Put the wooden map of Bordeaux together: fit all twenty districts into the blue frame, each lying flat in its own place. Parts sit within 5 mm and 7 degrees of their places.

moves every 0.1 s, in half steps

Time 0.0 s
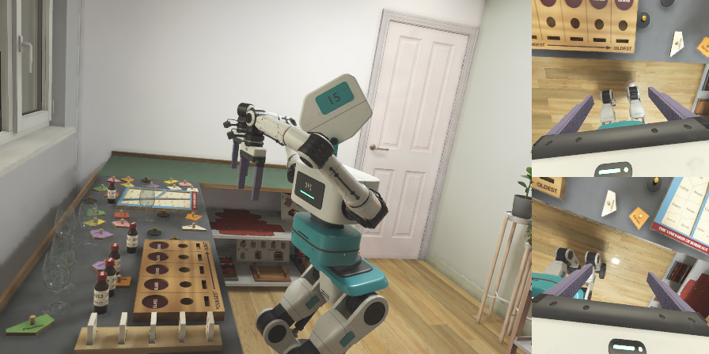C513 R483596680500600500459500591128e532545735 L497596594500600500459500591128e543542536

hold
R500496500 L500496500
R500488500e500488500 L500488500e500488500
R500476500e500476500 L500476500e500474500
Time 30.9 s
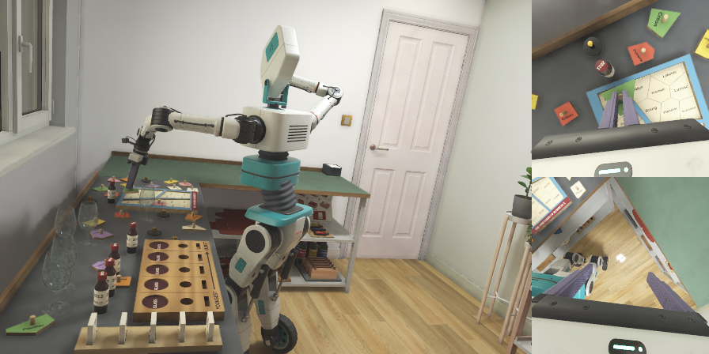C513 R519552804500600500554500584128e591502793 L357637704477597501503500600011e407545639

L486524581502506502500
L489528554502506502500
L494528530
L497520510500502500500
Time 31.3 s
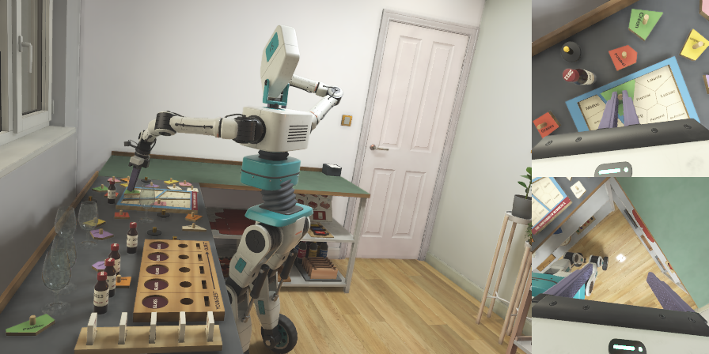C513 R519552804500600500554500584128e591502793 L355643714476597502507500600011e407550652

L498510502500502500500
L500504500
hold
hold
hold
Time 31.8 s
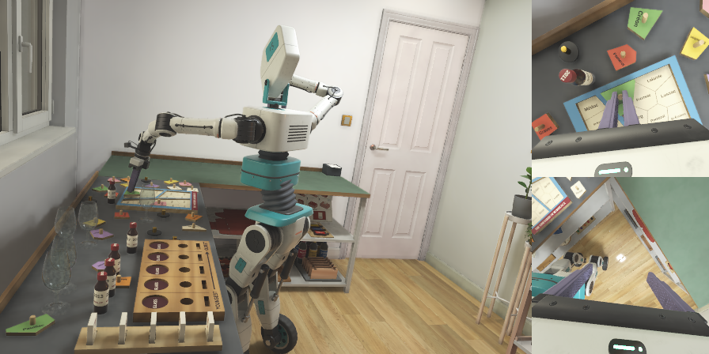C513 R519552804500600500554500584128e591502793 L355643714476597502508500600011e407551653

L502504502
L502508502
L502512502
L502514500
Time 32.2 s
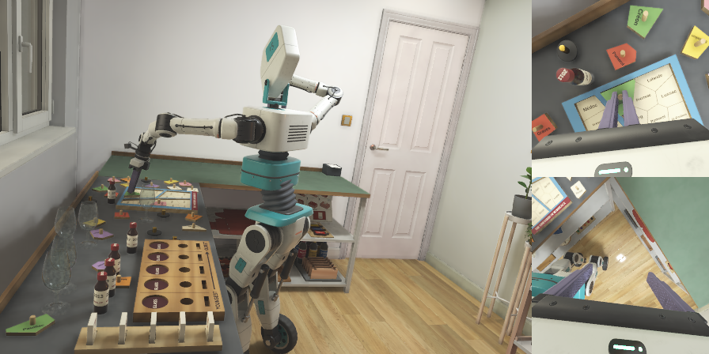C513 R519552804500600500554500584128e591502793 L355645714476597502507500600011e407552653

L500512498
L496508496
L496506496
L498506498500500500520
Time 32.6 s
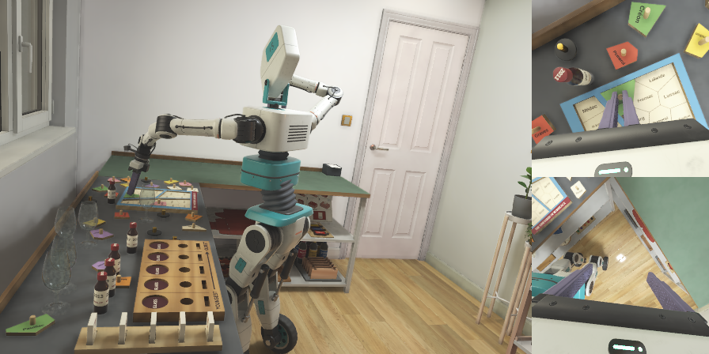C513 R519552804500600500554500584128e591502793 L355647714476597502507500600011e408553653

hold
hold
hold
hold
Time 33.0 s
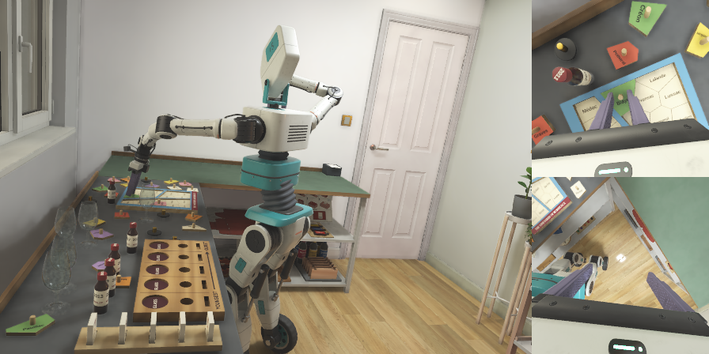C513 R519552804500600500554500584128e591502793 L355648713476597502508500600031e408553653

hold
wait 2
L500494500500498500500
L502486500500494500500
L502468494500484500500
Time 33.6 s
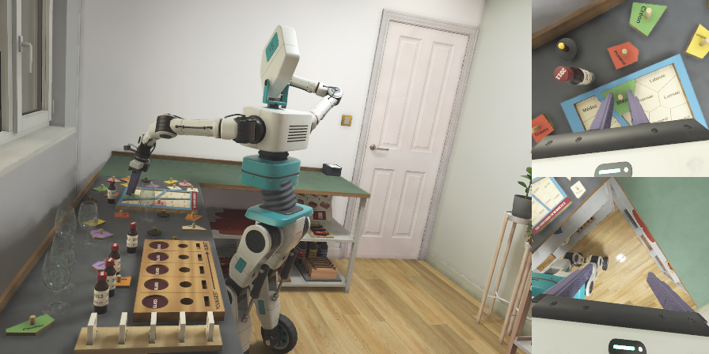C513 R519552804500600500554500584128e591502793 L355646713476597501505500600031e407552653

L503452482500476500500
L508446456500472500500
L516448429500470500500
L521450411500470500500
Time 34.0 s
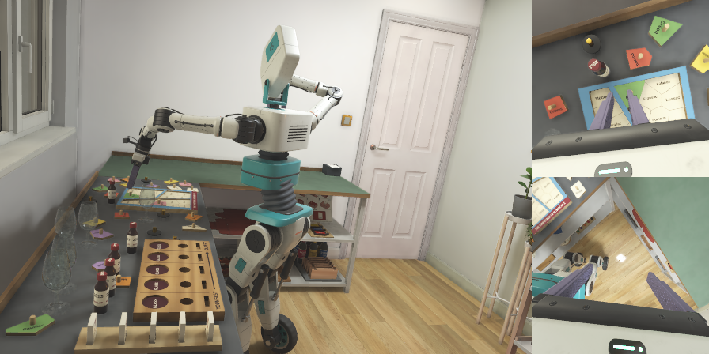C513 R519552804500600500554500584128e591502793 L357635704476597497485500599031e407545644

L523452405500470500500e506460412
L523454403500470498500e512464415
L523456403498468498500
L523468397498468498500
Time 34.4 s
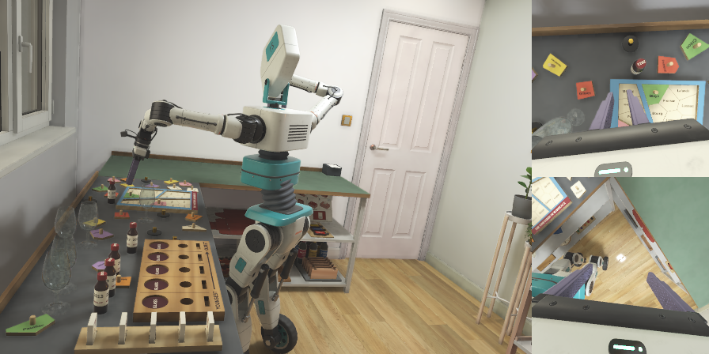C513 R519552804500600500554500584128e591501794 L362625684477597492463499593031e409538625

L523480395498470498500
L523490393498470498500
L525496393500468500500
L525500393500468500500
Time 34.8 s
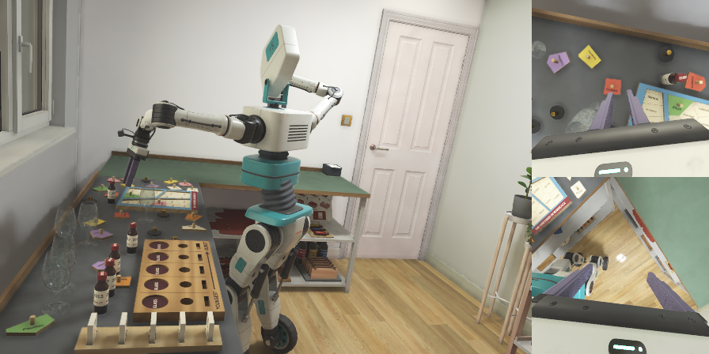C513 R519552804500600500554500584128e591501794 L367622660480597487442499582031e416538606

L523502393498470500500
L523502393498470498500
L525500393498470498500
L525498393498470500500
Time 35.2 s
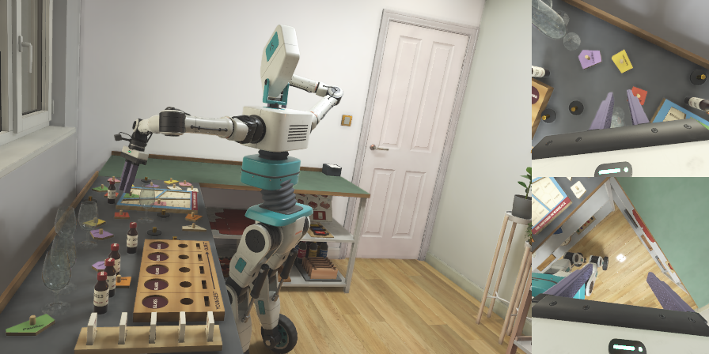C513 R519552804500600500554500584128e591501794 L373622637484597482425500566031e428542590

L526500391500468500500
L525500393500468500500
L523500393498470500500
L523500393498470500500
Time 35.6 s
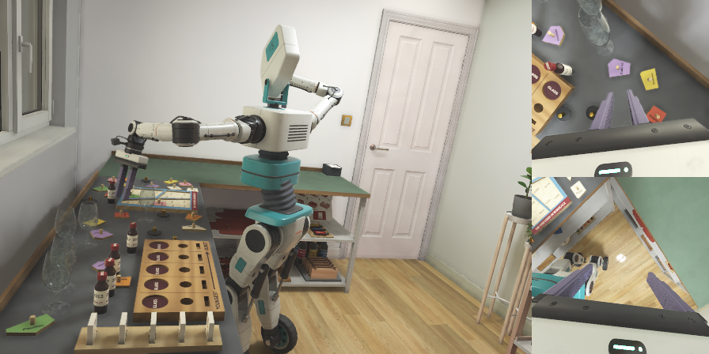C513 R519552804500600500554500584128e591501794 L379622613488597479412499547031e442547578

L524500391498470500500e560530469
L526500391498470498500
L525500395500468500500
L525502393498468500500
